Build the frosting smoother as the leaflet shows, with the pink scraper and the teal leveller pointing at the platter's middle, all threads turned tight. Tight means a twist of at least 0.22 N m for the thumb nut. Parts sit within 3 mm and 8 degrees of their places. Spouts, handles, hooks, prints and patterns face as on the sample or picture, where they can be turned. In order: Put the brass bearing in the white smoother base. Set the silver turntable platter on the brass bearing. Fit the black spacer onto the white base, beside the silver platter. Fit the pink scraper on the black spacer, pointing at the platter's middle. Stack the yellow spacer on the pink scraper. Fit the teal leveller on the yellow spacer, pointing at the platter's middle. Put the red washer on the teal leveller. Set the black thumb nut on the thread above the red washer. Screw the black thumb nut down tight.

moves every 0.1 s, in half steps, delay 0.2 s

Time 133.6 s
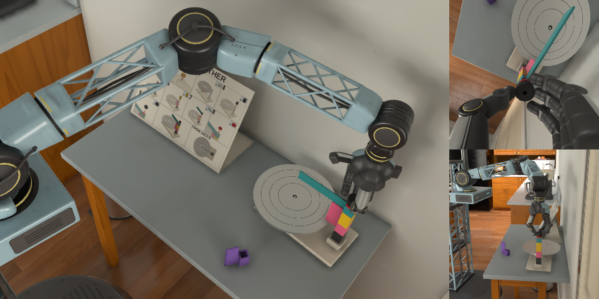C548 R603742426501600500536499593032t500473675i530517676m500528678r470517676e496657469

R499500504500586500500
R501502502500584502500e501528506
R501500502500584502500e499546512
R501502502498584500500e501552515
R501502502500578500500t500513496i500499500
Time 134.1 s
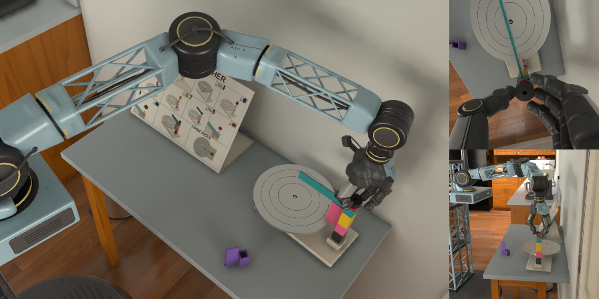C548 R602742426500600500591500541032t500472675i530518676m500528678r470517676e496662471

R501500502500566500500
R502500500500540500500t500514496
hold
hold
hold
